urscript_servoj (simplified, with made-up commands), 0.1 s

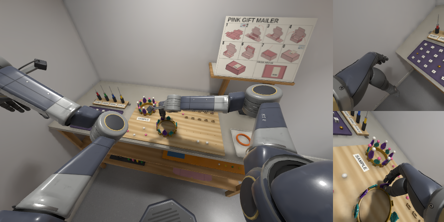R joints 34 89 -105 92 49 -55 73, 583 -105 76, 6 4 -100, 100 5 6, 6, tips 14 35 125, 24 55 126, 6 57 125, -10 43 56, -22 41 51. L joints -17 82 51 87 -70 -92 -10, 536 404 279, 0 0 -100, -64 -77 0, 96, tips 15 12 123, 21 -106 124, 4 -106 125, -13 -107 122, -28 -104 102. Torso joints 582. Base. Camera 114 -19 596, 68 -16 -71, -23 -97 0
right: servoj([0.5869, 1.5497, -1.8251, 1.6002, 0.8521, -0.9613, 1.2814])
right: rq_move(239)
right: set_thumb([0.014, 0.035, 0.125])
right: set_index([0.024, 0.055, 0.126])
right: set_middle([0.006, 0.057, 0.125])
right: set_ring([-0.010, 0.043, 0.056])
right: set_little([-0.022, 0.041, 0.051])
left: servoj([-0.2942, 1.4341, 0.8874, 1.5155, -1.2203, -1.5990, -0.1787])
left: rq_move(0)
left: set_thumb([0.015, 0.012, 0.123])
left: set_index([0.021, -0.106, 0.124])
left: set_middle([0.004, -0.106, 0.125])
left: set_ring([-0.013, -0.107, 0.122])
left: set_little([-0.028, -0.104, 0.102])
set_torso([0.582])
set_base([0.000, 0.000, 0.0000])

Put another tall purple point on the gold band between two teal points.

right: servoj([0.5997, 1.6296, -1.7860, 1.6235, 0.9489, -0.9852, 1.2470])
right: rq_move(192)
right: set_thumb([0.014, 0.028, 0.124])
right: set_index([0.024, 0.067, 0.126])
right: set_middle([0.006, 0.066, 0.125])
right: set_ring([-0.010, 0.041, 0.062])
right: set_little([-0.022, 0.040, 0.054])
left: servoj([-0.2918, 1.4425, 0.8823, 1.5106, -1.2245, -1.6044, -0.1790])
set_torso([0.579])
set_base([0.000, 0.000, -0.0001])
